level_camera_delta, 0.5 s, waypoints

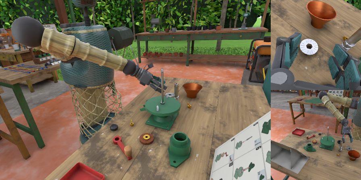R 131 377 848, 82 57 -5, -6 0 -100, 70. Base. Camera 453, -3 41 91, 100 8 0

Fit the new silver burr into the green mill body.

R506512512500497499500 B500500500
